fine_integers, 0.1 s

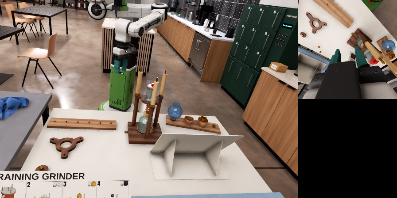R 536 290 428, 0 0 -100, -97 23 0, 46. Base. Camera 1464 766 818, -85 -26 -47, -37 92 15
53586,29046,42788,19519,-24564,-17,4590,0,0,0

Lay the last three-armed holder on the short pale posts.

56731,26401,39155,20980,-23325,-13,4590,-1,-2,-1
